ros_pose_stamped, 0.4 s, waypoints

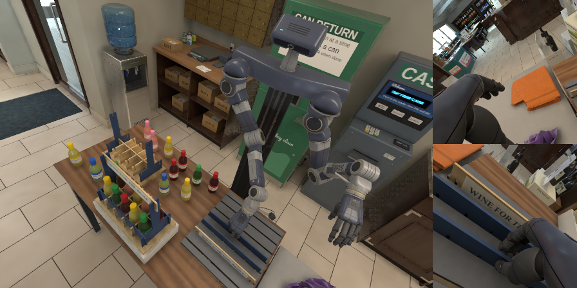R 477 126 34, 0 0 -100, 99 -17 0, 1, tips 15 39 124, 24 55 126, 6 55 126, -10 41 60, -21 40 55. L 424 411 347, 24 1 -97, -97 -4 -24, 96, tips 15 12 123, 21 -106 124, 4 -106 125, -13 -107 122, -28 -104 102. Base. Camera 983 122 1013, -69 -27 -67, -48 86 15
right_pose: {position: {x: 0.4765, y: 0.1264, z: 0.0344}, orientation: {x: 0.764, y: 0.645, z: 0.002, w: 0.001}}
right_gripper: {position: 0.0006}
right_thumb: {thumb_x: 0.0150, thumb_y: 0.0394, thumb_z: 0.1244}
right_index: {index_x: 0.0235, index_y: 0.0550, index_z: 0.1255}
right_middle: {middle_x: 0.0062, middle_y: 0.0551, middle_z: 0.1255}
right_ring: {ring_x: -0.0100, ring_y: 0.0406, ring_z: 0.0602}
right_little: {little_x: -0.0213, little_y: 0.0399, little_z: 0.0547}
left_pose: {position: {x: 0.4239, y: 0.4110, z: 0.3468}, orientation: {x: -0.715, y: 0.688, z: -0.085, w: 0.087}}
left_gripper: {position: 0.0960}
left_thumb: {thumb_x: 0.0150, thumb_y: 0.0120, thumb_z: 0.1231}
left_index: {index_x: 0.0211, index_y: -0.1057, index_z: 0.1242}
left_middle: {middle_x: 0.0040, middle_y: -0.1062, middle_z: 0.1253}
left_ring: {ring_x: -0.0125, ring_y: -0.1069, ring_z: 0.1215}
left_little: {little_x: -0.0281, little_y: -0.1044, little_z: 0.1022}
base: {forward: 0.0000, left: 0.0000, turn_left: 0.000}

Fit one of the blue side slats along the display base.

right_pose: {position: {x: 0.4770, y: 0.1270, z: 0.0771}, orientation: {x: 0.765, y: 0.645, z: 0.002, w: 0.000}}
right_gripper: {position: 0.0000}
right_thumb: {thumb_x: 0.0173, thumb_y: 0.0602, thumb_z: 0.1158}
right_index: {index_x: 0.0213, index_y: 0.0444, index_z: 0.1214}
right_middle: {middle_x: 0.0054, middle_y: 0.0444, middle_z: 0.1204}
right_ring: {ring_x: -0.0100, ring_y: 0.0416, ring_z: 0.0572}
right_little: {little_x: -0.0213, little_y: 0.0409, little_z: 0.0527}
left_pose: {position: {x: 0.4238, y: 0.4108, z: 0.3469}, orientation: {x: -0.715, y: 0.688, z: -0.084, w: 0.088}}
